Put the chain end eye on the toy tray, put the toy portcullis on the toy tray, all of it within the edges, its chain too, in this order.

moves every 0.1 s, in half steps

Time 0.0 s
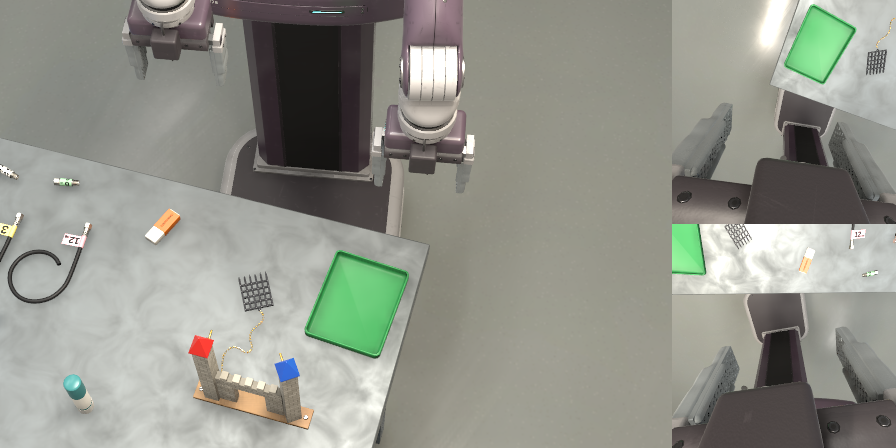C561 R444802473500600501401500511094e432705529 L523816441500600500400500510094e523714495

R499498502 L499498502500500500495
R493498504 L491502498498502501500
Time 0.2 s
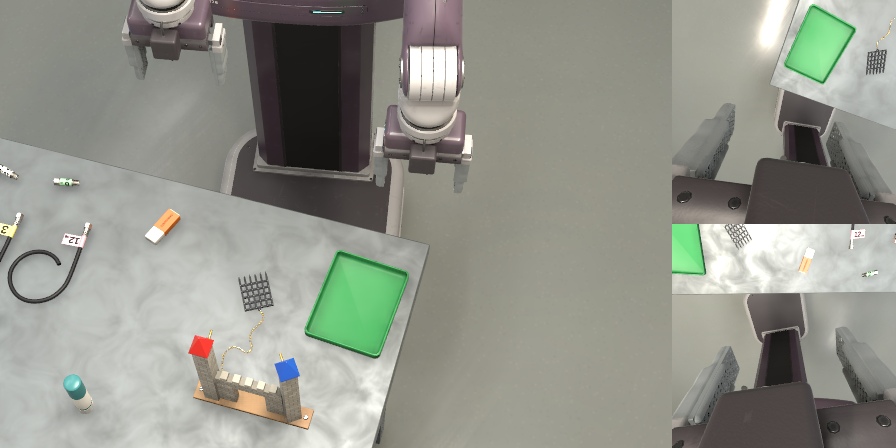C561 R443802473500600501401500511094e432705529 L522816441500600500400500510089e523715495

R485498504 L479508493496502501495
R471500506 L460516484494504502500
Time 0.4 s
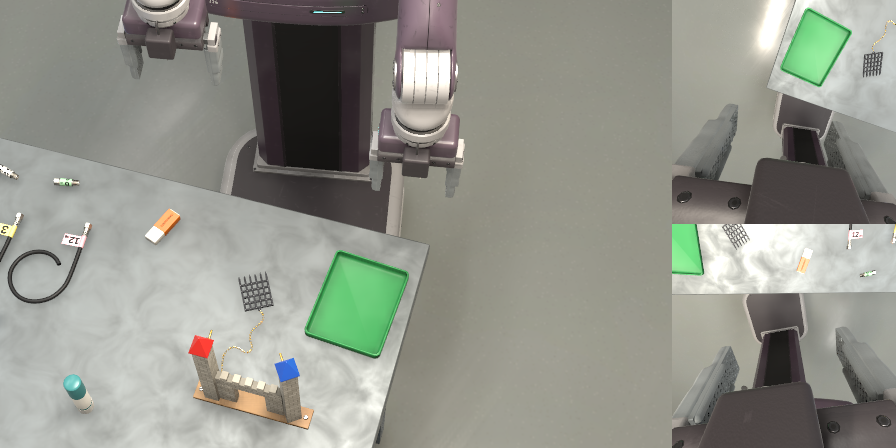C561 R441802473500600501401500511094e432705529 L520817439500600499401500511084e522715494

R458500506 L439526476494506502494
R460498505 L422534468494504502500
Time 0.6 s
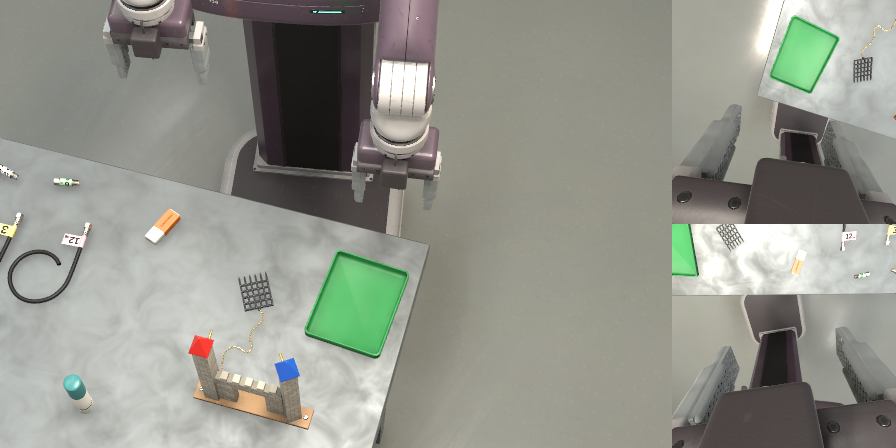C561 R437802474500600501401500511094e431705530 L512821436500600497401500513078e519717491

R470498504 L415536466494504502494
R485500504 L415538464492506502500
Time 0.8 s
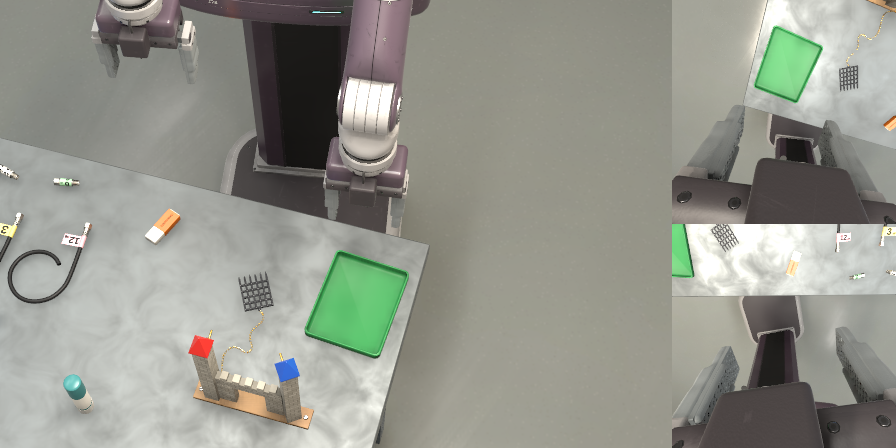C561 R434802474500600501401500511094e430704530 L503825431499600495401500515072e514720487

L415538466490506503494
R501498504 L415538466490506503500
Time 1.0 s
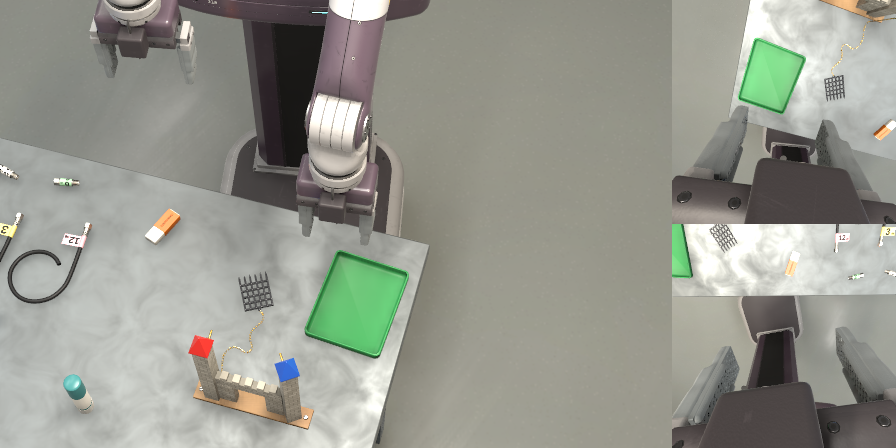C561 R434802474500600501401500511094e430704530 L494830427499600492401500517066e509724483

L415538464492506502494
L414538462493506504500
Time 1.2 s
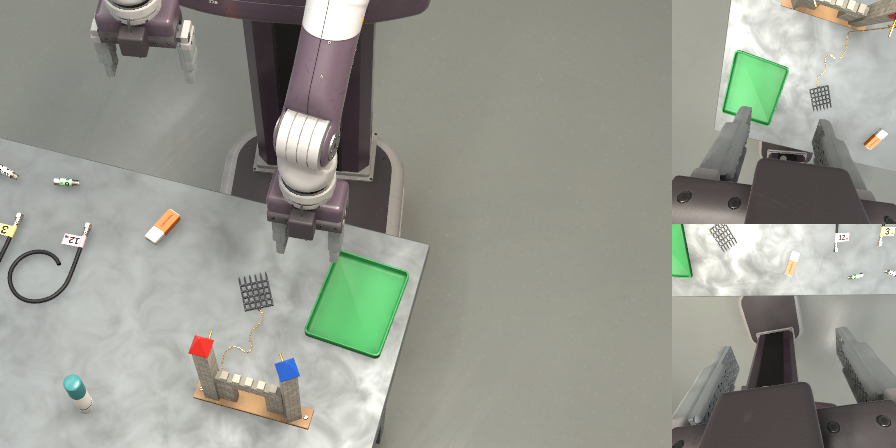C561 R434802474500600501401500511094e430704531 L484834423498599490402500519060e504729479

L412538463491506505494
L415538464490506503500
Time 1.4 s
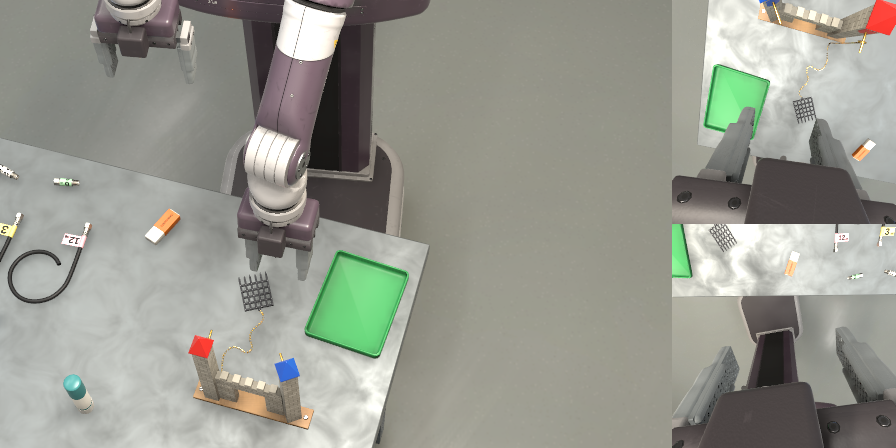C561 R434802474500600501401500511094e430704531 L475838419497599487402500521054e499735476

L415538464492506502495
L422534466493506504500
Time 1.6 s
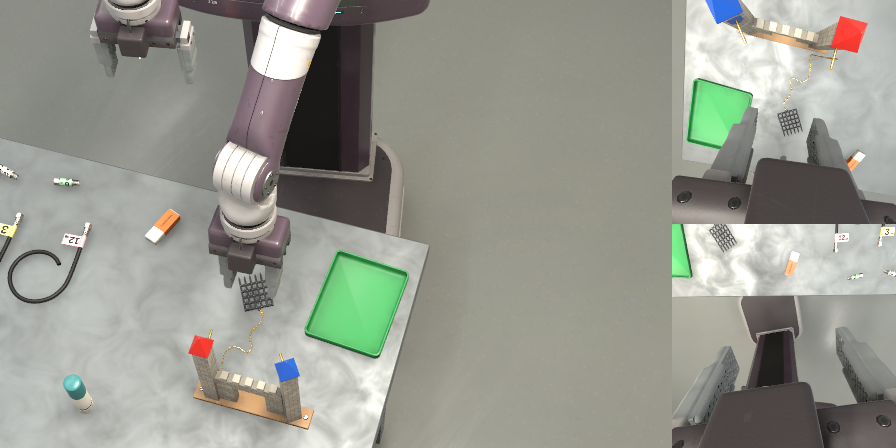C561 R434802474500600501401500511094e430704531 L465843414497599485403500523049e493742473

R501498502 L432530472491506505495
L450522479492504502500
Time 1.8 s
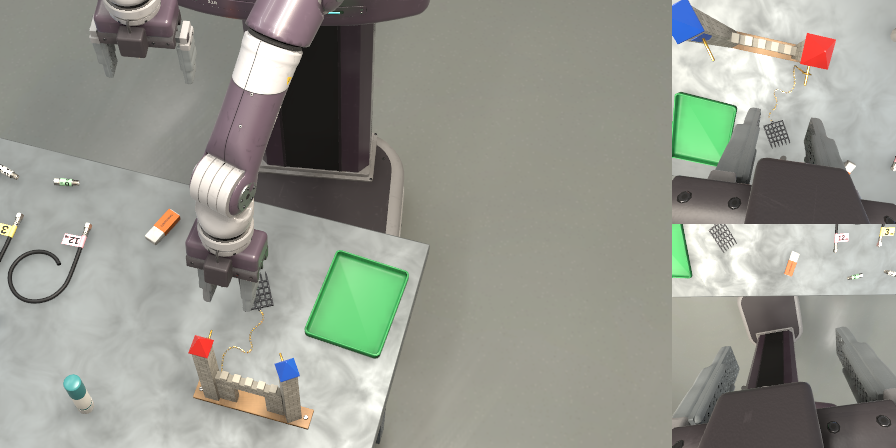C561 R434802474500600501401500511094e430704531 L459846411496598483403500525044e489748472

L467512487492504502500
L481504493
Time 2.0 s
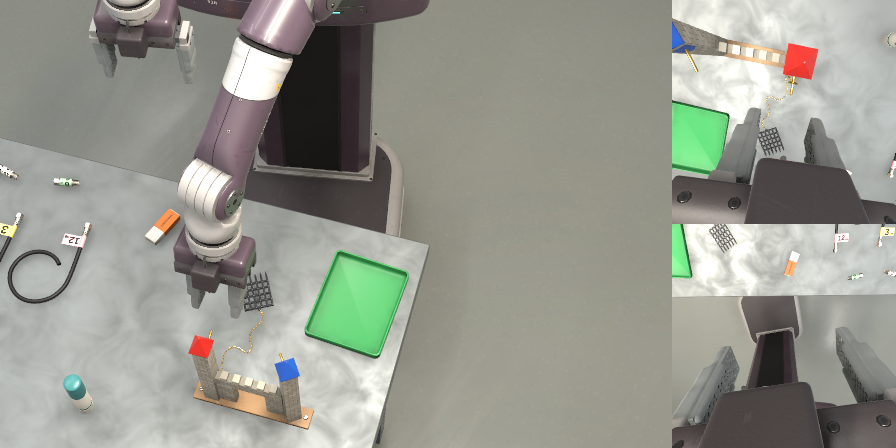C561 R433802474500600501401500511094e430704531 L455847410495598481404500527044e487751471

hold
hold
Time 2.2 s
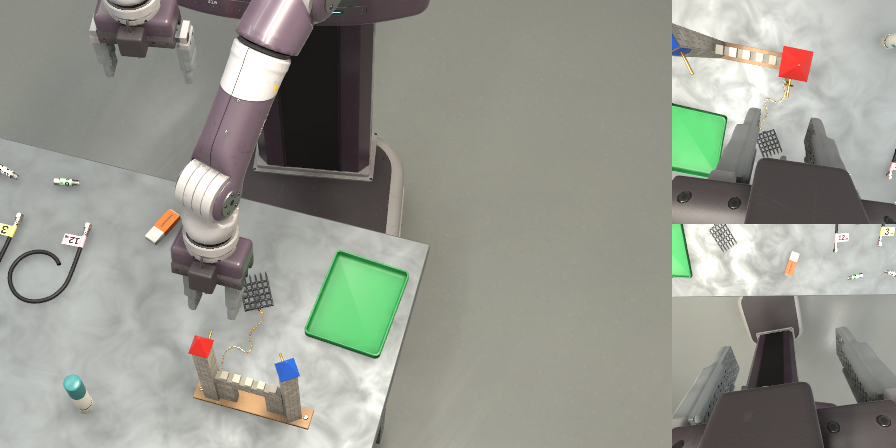C561 R434802474500600501401500511094e430704531 L455847410495598480404500527044e486751471

L502500501498502501500
hold
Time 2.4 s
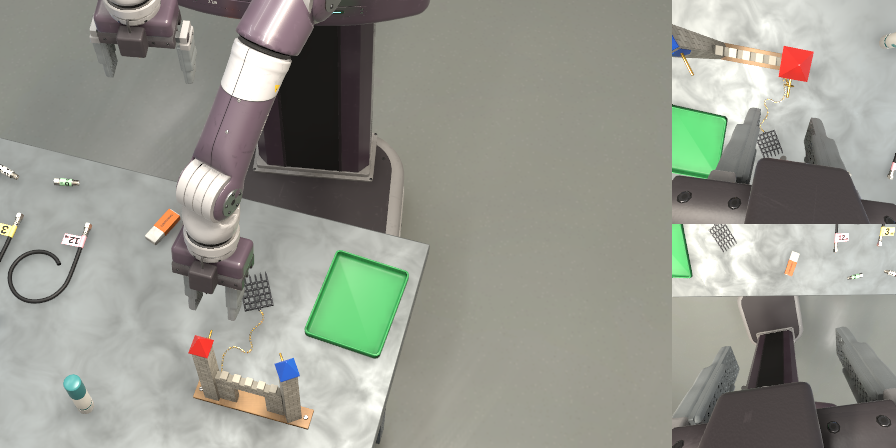C561 R434802474500600501401500511094e430704531 L455848410494598480404500527044e486751471

hold
R503498503
hold
R501498504
hold
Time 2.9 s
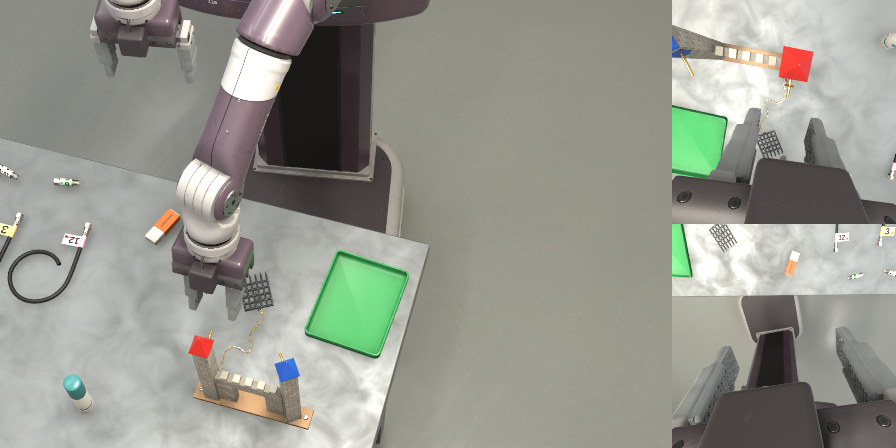C561 R434802474500600501401500511094e430704531 L455848410494598479404500527044e486751471

hold
L499508496500500500495
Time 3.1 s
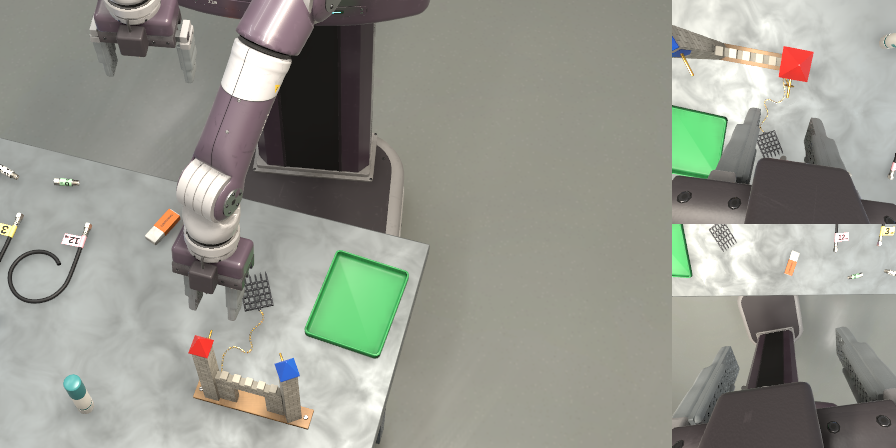C561 R434802474500600501401500511094e430704531 L455848409494598479404500527044e486751471

L497522490500500500490
R502498501 L496534485
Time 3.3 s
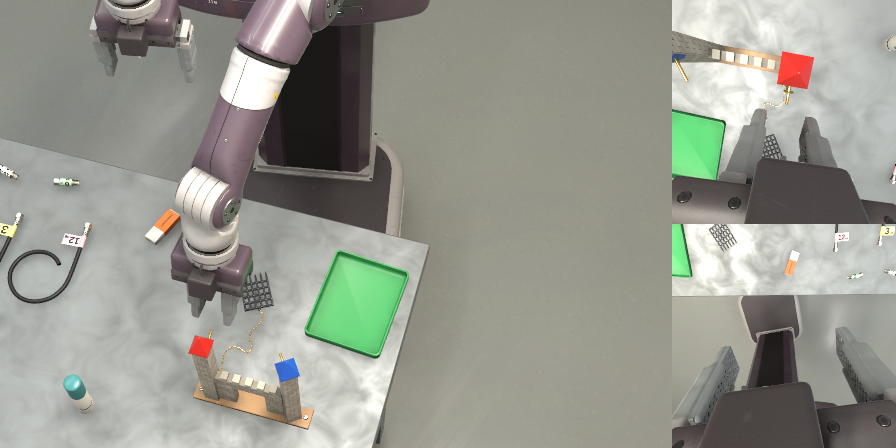C561 R434802474500600501401500511094e430704531 L454851408495598480404500527034e486754470

L495540481500498500496
L495536481
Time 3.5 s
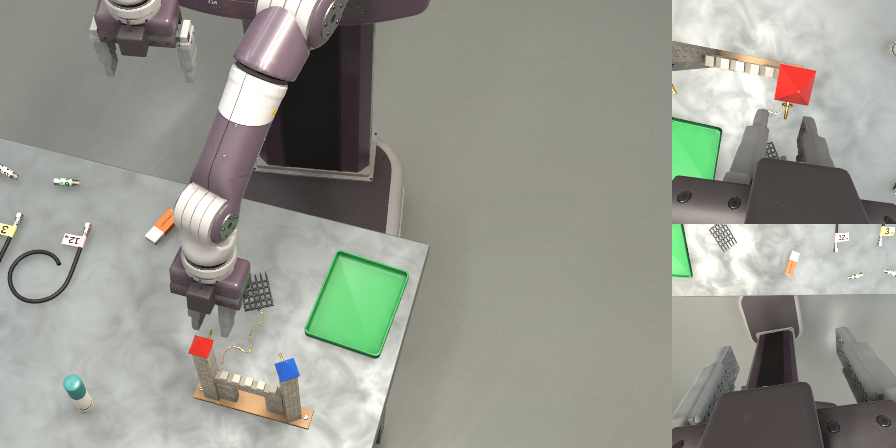C561 R434802474500600501401500511094e430704531 L454856406495598480404501527030e485760468

L495526483
L497514488
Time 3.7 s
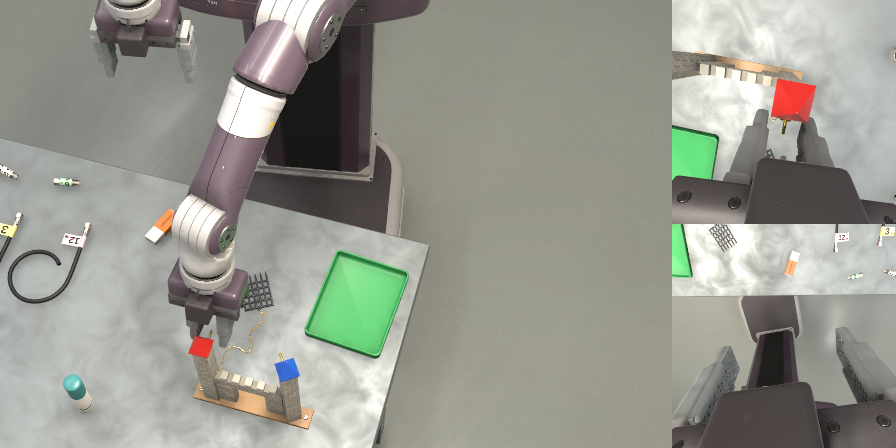C561 R434802474500600501401500511094e430704531 L453859404495598480404500527030e484764467

L498506492
L501502496
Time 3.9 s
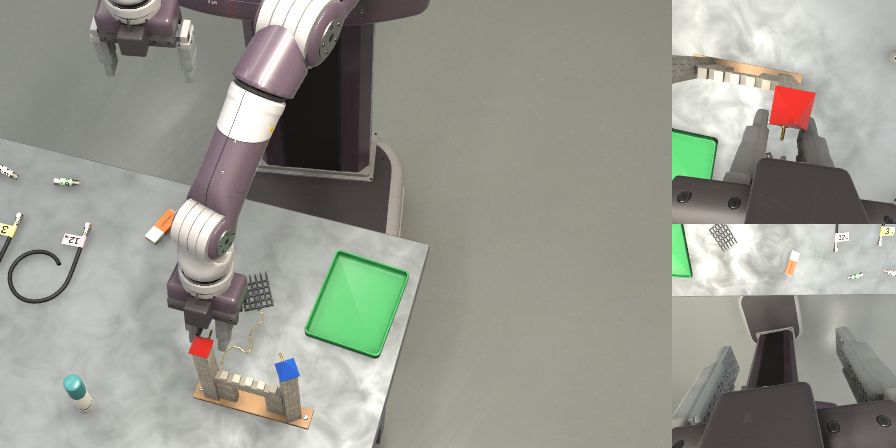C561 R434802474500600501401500511094e430704531 L453859403495598480404500527030e484766466

hold
hold
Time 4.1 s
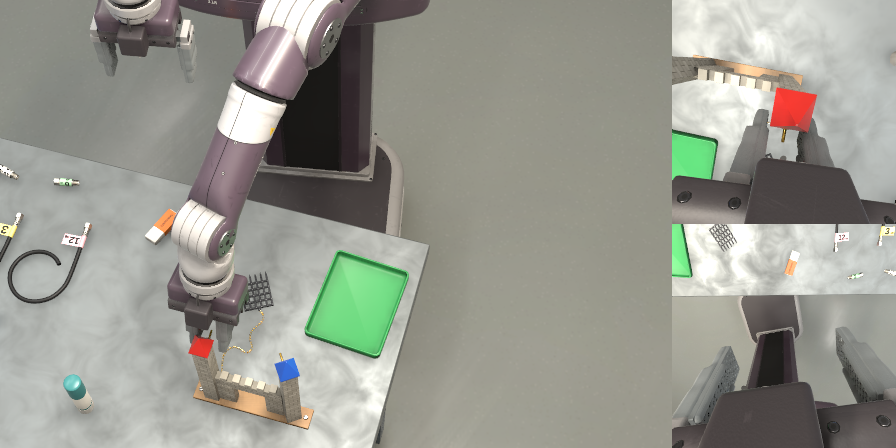C561 R434802474500600501401500511094e430704531 L453859403495598480404500527030e484767466

L501496502499500502470
hold
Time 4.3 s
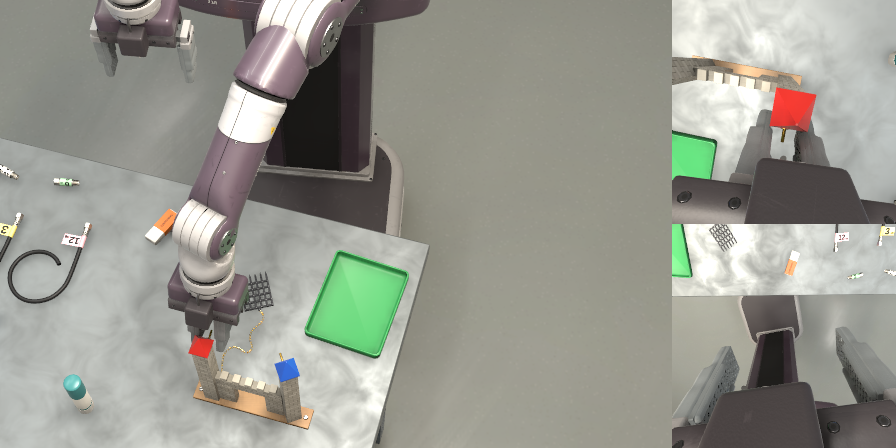C561 R434802474500600501401500511094e430704531 L453859403494598479404500527011e485766466

L501498502500500500500
hold
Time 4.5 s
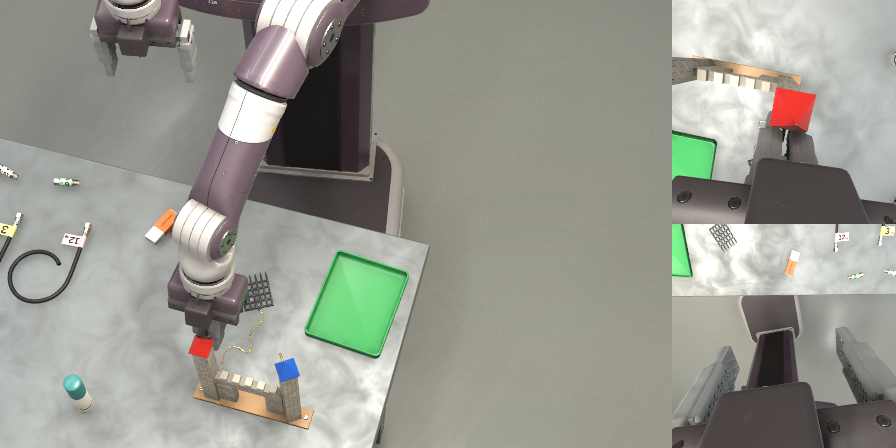C561 R434802474500600501401500511094e430704531 L453859403494598480404500526010e485766466

hold
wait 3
L503498503
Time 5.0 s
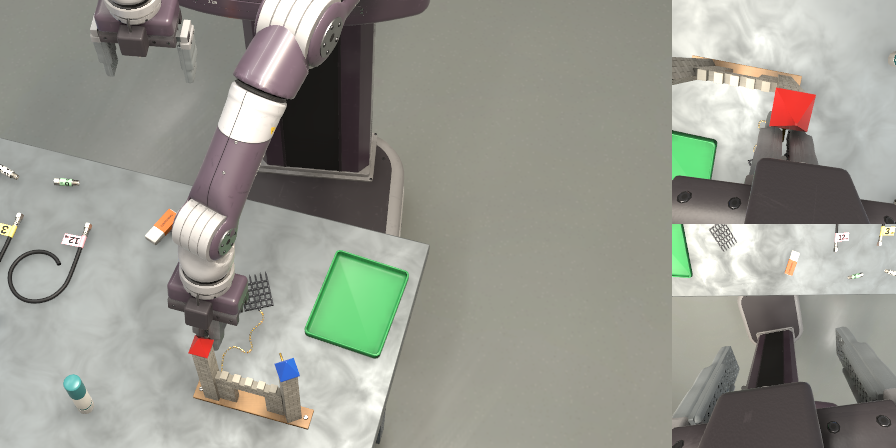C561 R434802474500600501401500511094e430704531 L453859403494598480404500527010e484766466

hold
hold
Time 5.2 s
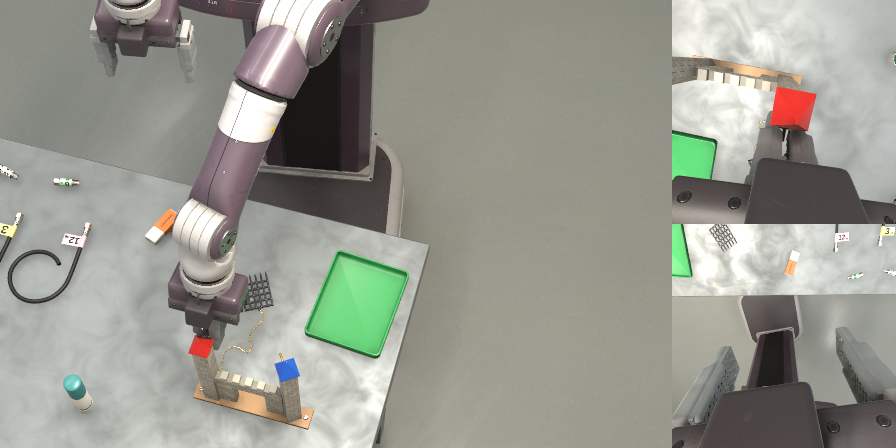C561 R434802474500600501401500511094e430704531 L453859403494598480404500527010e485766466

L503496510
L505492517
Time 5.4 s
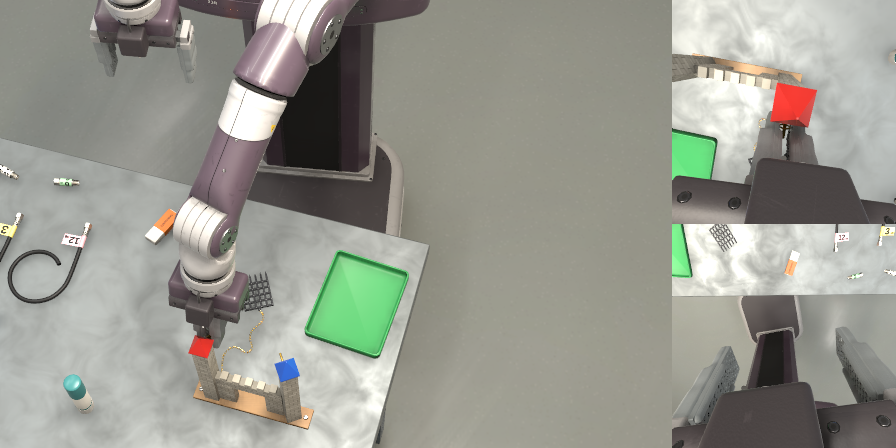C561 R434802474500600501401500511094e430704531 L453859404494598479404500527010e485765466

L510490526
L515490537
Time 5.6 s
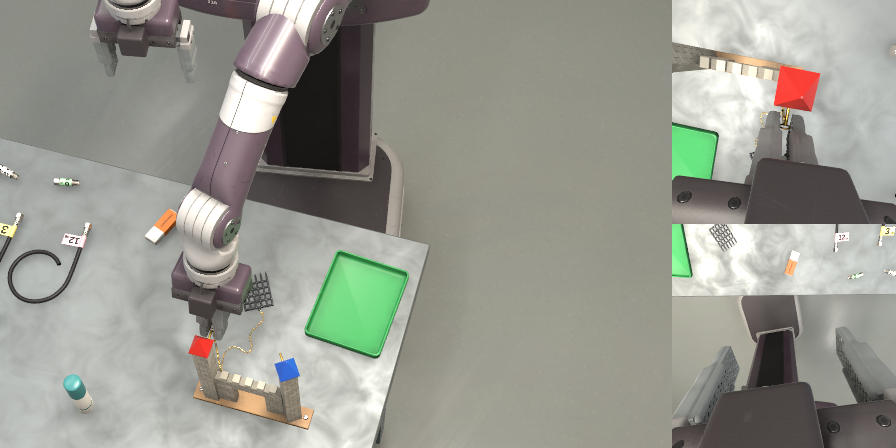C561 R434802474500600501401500511094e430704531 L454858407494598479404500527010e485762468

L527498544504496499500
L544508546508492498500
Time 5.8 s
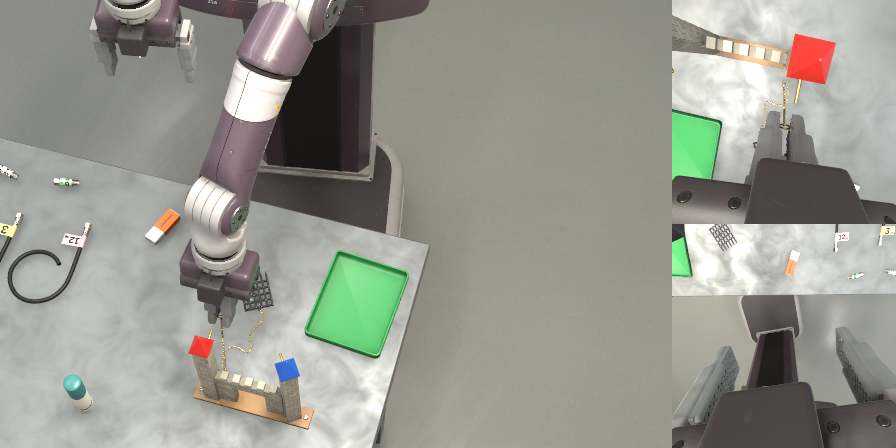C561 R434802474500600501401500511094e430704531 L457858412495598481403500525010e486757469

L564520542510490499500
L579528538510488499500
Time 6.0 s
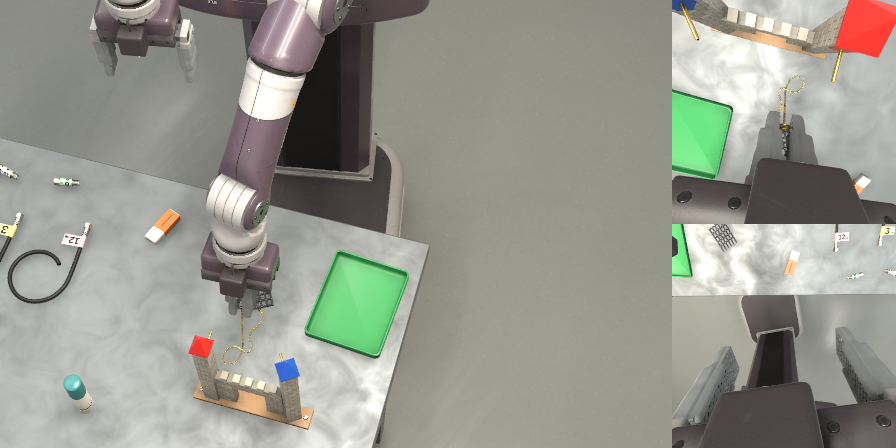C561 R434802474500600501401500511094e430704531 L465861416495599484402499521010e488755469

L590534539510488497500
L595538542512488497500
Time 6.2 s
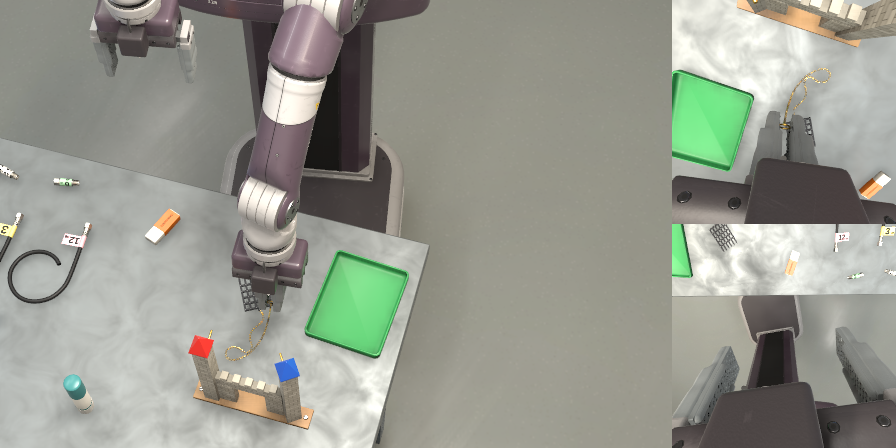C561 R434802474500600501401500511094e430704531 L475865421497599488401499516010e493753468

L591544536512488497500
L585550530510488497500
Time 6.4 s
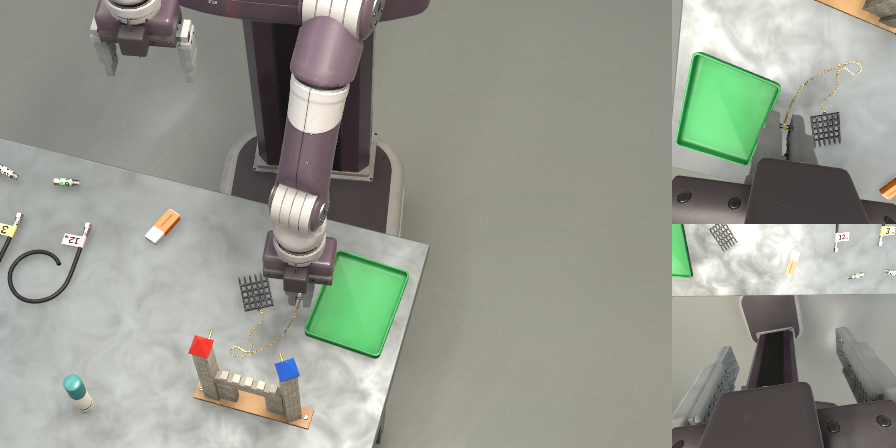C561 R434802474500600501401500511094e430704531 L485870424498600492401499512010e497754466

L569552518510488497500
L553550510510488497500
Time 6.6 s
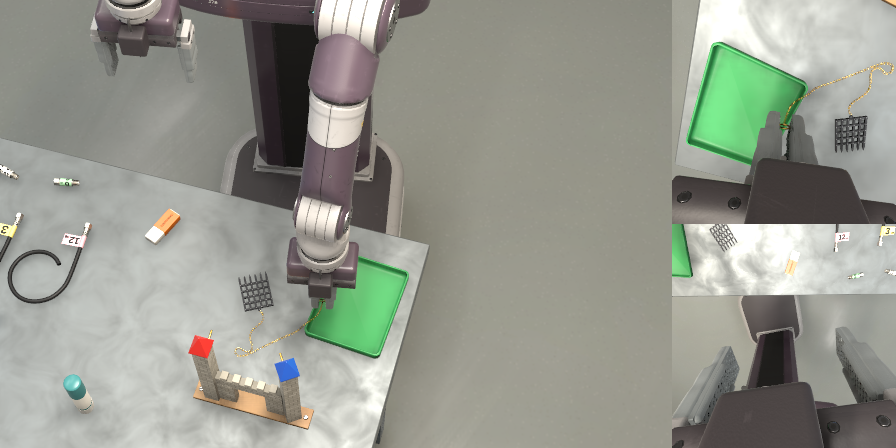C561 R434802474500600501401500511094e430704531 L492876426499600496400499507010e501758464

L535536505508488498500
L520522503506490498500
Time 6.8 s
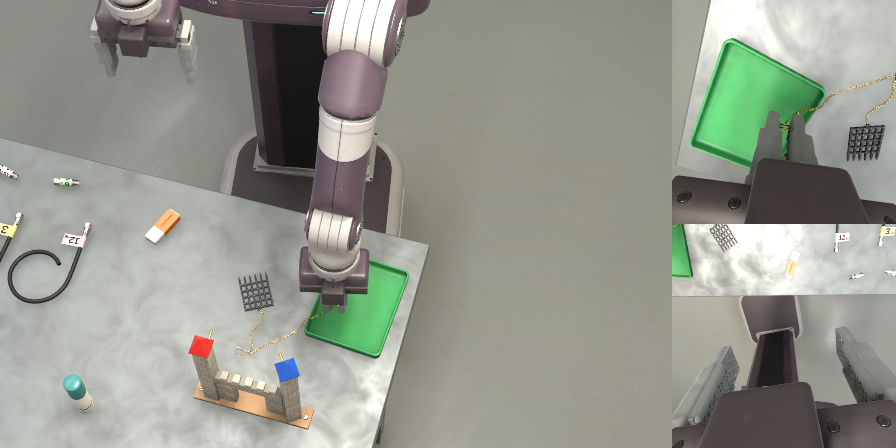C561 R434802474500600501401500511094e430704531 L495880426500600499400500502010e503762462

L507510502
hold
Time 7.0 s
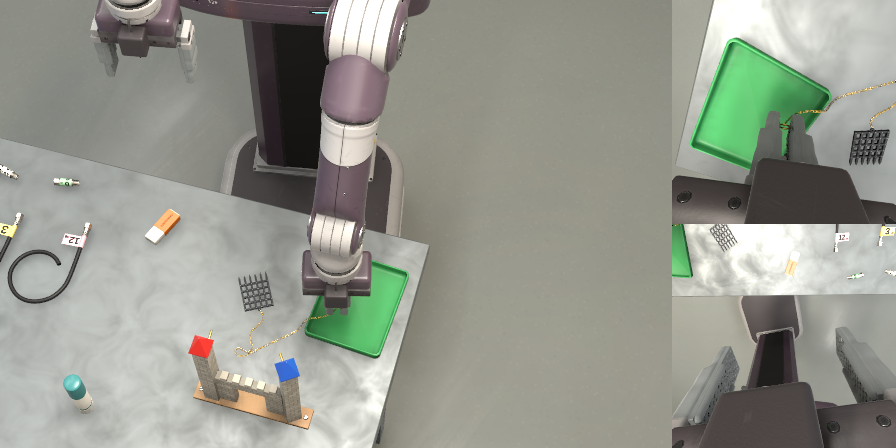C561 R434802474500600501401500511094e430704531 L496881426500600500400500501010e504764461

L501498502500500500500
hold
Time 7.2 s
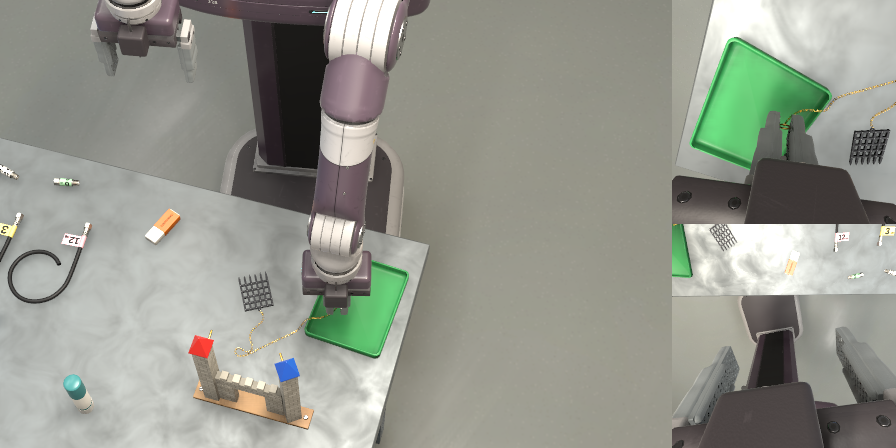C561 R434802474500600501401500511094e430704531 L496881426500600500400500501010e504764461

hold
L506508498
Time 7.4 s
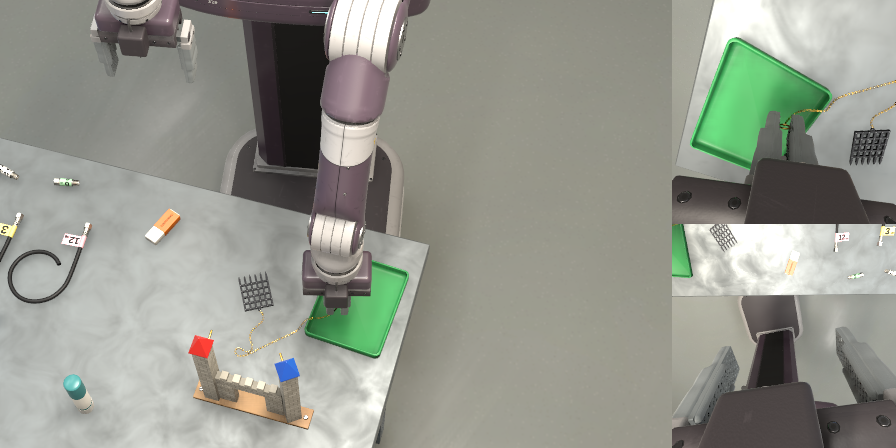C561 R434802474500600501401500511094e430704531 L496881426500600500400500501010e504764461

L514520498
L524534495
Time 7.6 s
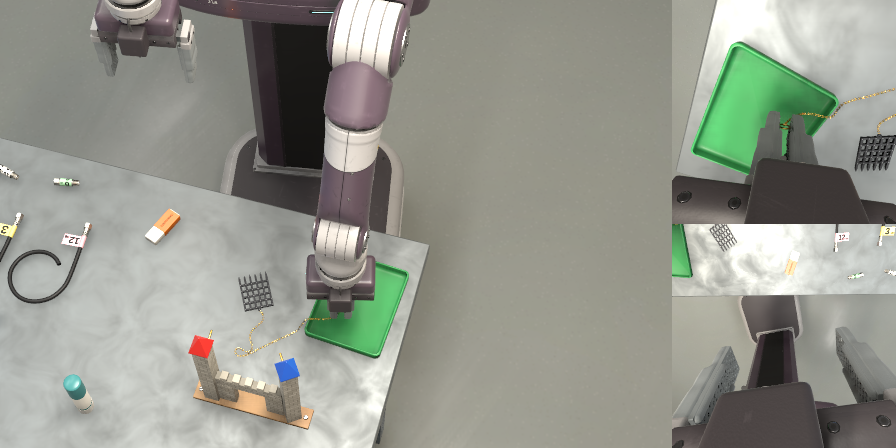C561 R434802474500600501401500511094e430704531 L498885426500600500400500501010e505766460

L530544496
L524536497
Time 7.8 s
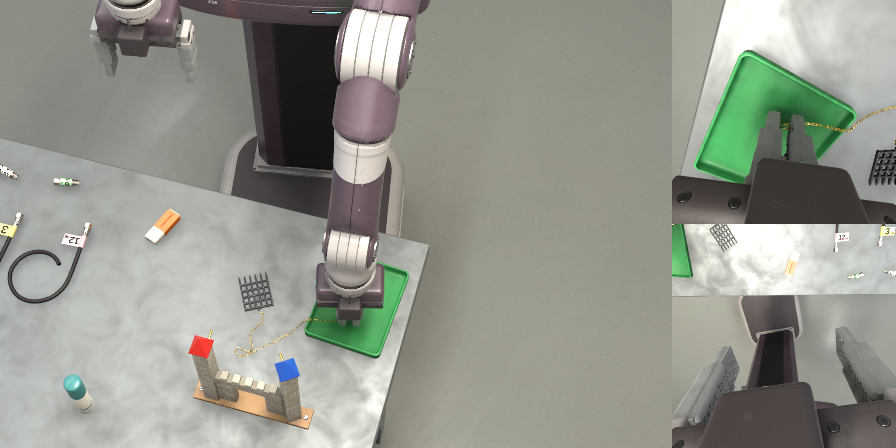C561 R434802474500600501401500511094e430704531 L501890425500600500400500501010e507770459

L516522498
L508510500
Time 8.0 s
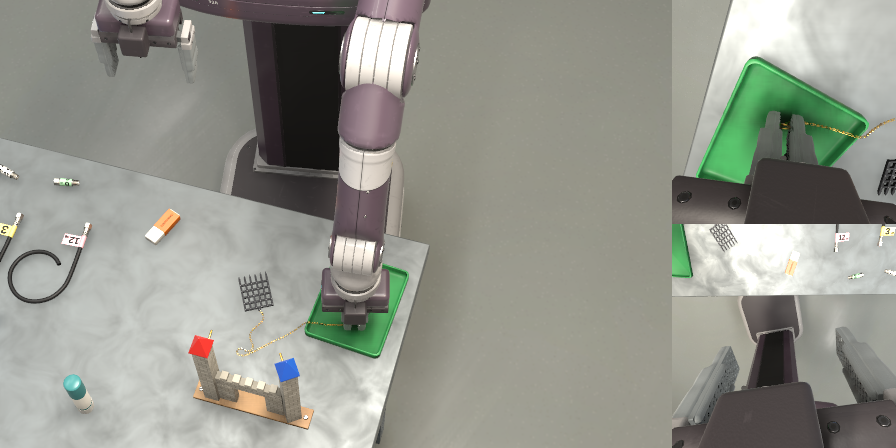C561 R434802474500600501401500511094e430704531 L502892425500600500400500501010e508773458

L504506501
hold
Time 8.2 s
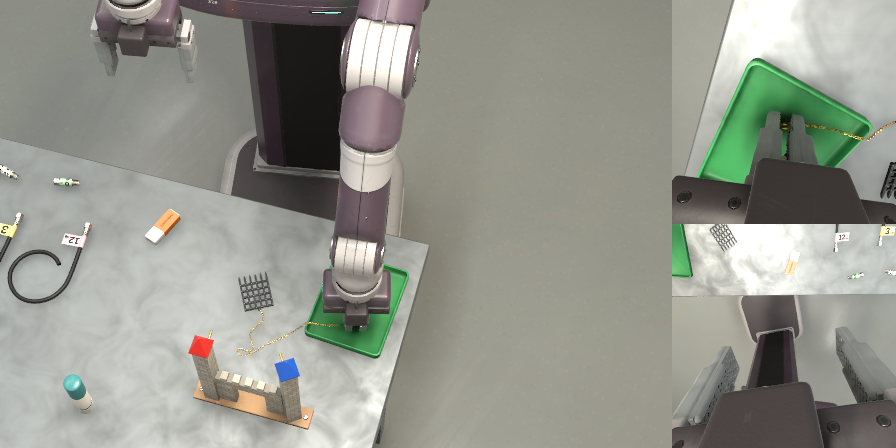C561 R434802474500600501401500511094e430704531 L503892425500600500400500501010e508774458

hold
hold
L501498502500500500518
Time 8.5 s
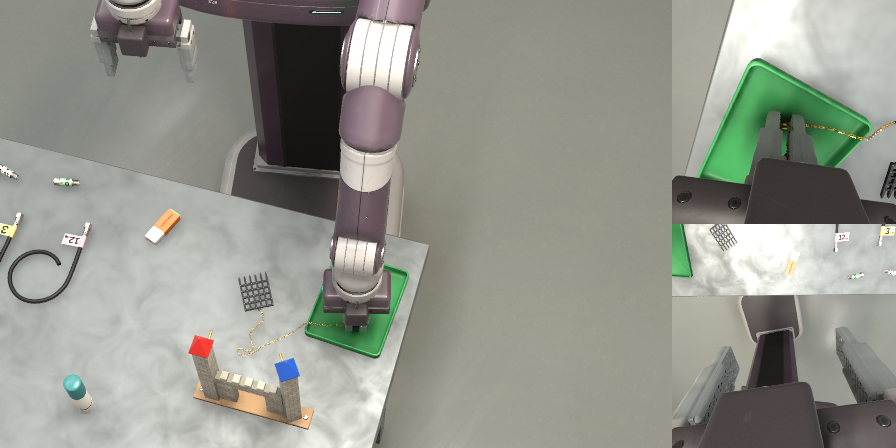C561 R434802474500600501401500511094e430704531 L503892425500600500400500501010e508774458

hold
hold
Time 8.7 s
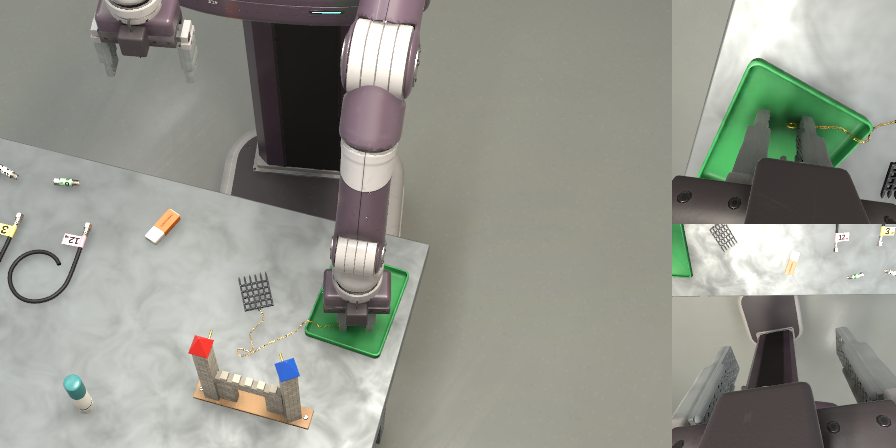C561 R434802474500600501401500511094e430704531 L503892425500600500400500501028e509774458

hold
hold
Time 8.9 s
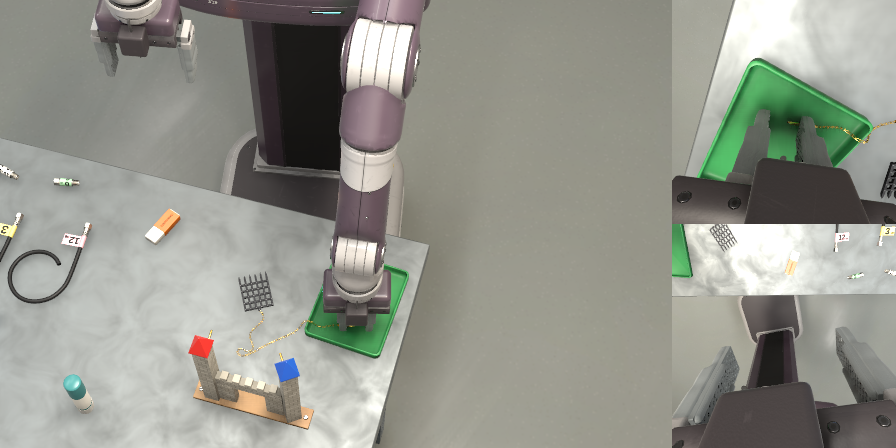C561 R434802474500600501401500511094e430704531 L503892425500600500400500501028e509774458

hold
hold
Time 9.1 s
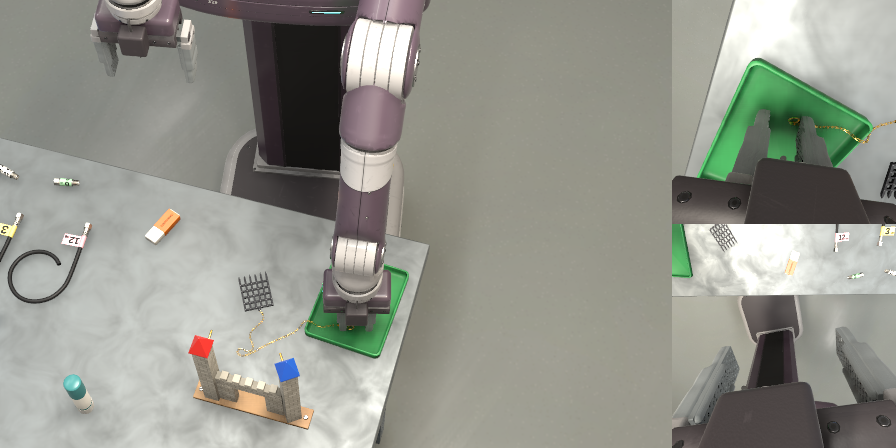C561 R434802474500600501401500511094e430704531 L503892425500600500400500501028e509774458

hold
L501482502500498500503
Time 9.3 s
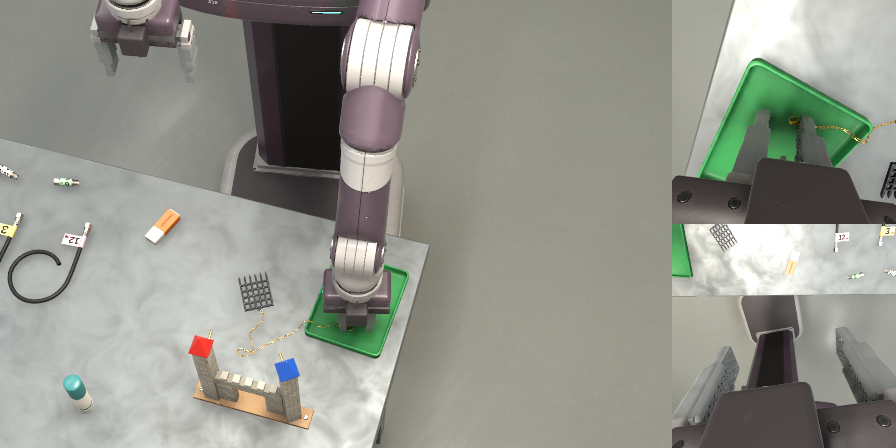C561 R434802474500600501401500511094e430704531 L503892425500600500400500501028e509774458

L499462502500496500509
L485440506500492500500
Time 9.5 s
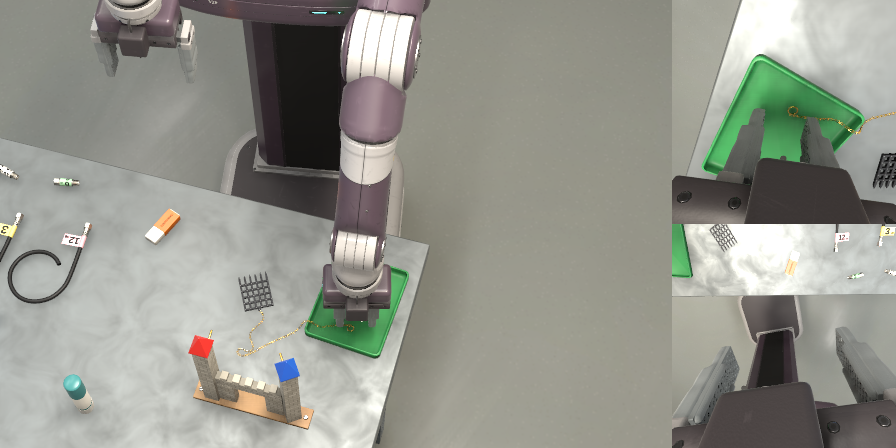C561 R434802474500600501401500511094e430704531 L502887425500600500400500499037e509770459

L466428512500490500507
L437444520500488500500
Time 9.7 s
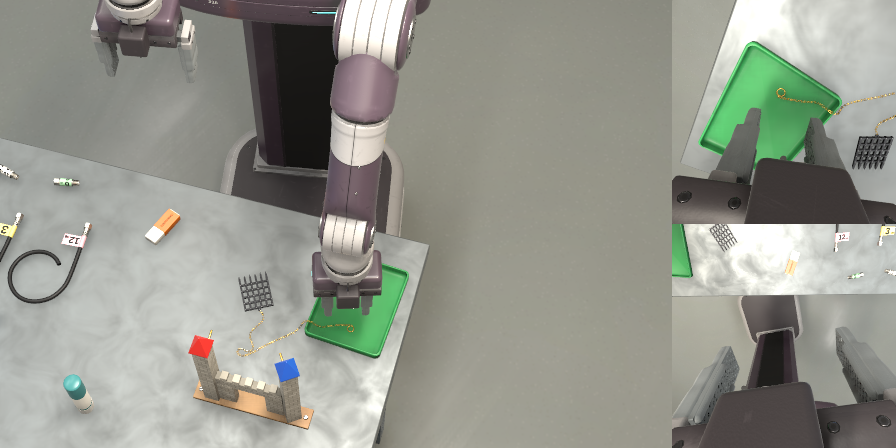C561 R434802474500600501401500511094e430704531 L497879426500600499400500495044e506763461

L412470527502486499508
L399486531502486499500
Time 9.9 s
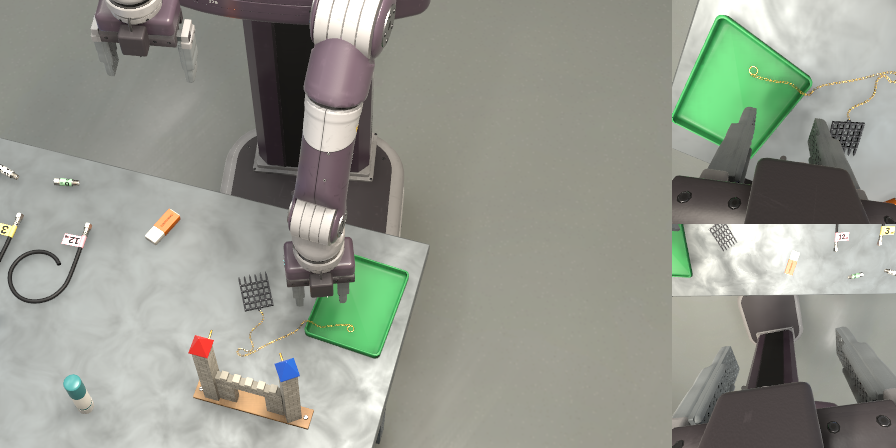C561 R434802474500600501401500511094e430704531 L487877429501600500401501489052e500760463

L398490529501486502507
L406492529501488502500
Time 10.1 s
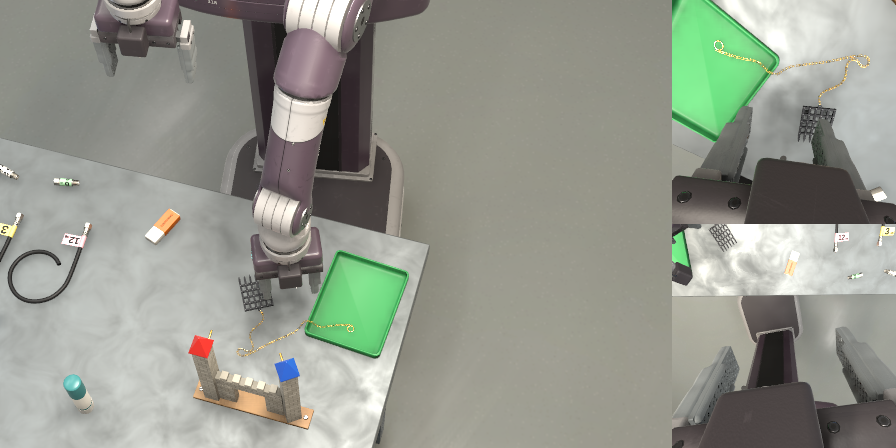C561 R434802474500600501401500511094e430704531 L476876432500600500401500484059e493760466

L420494525501488502505
L443496518501488502500
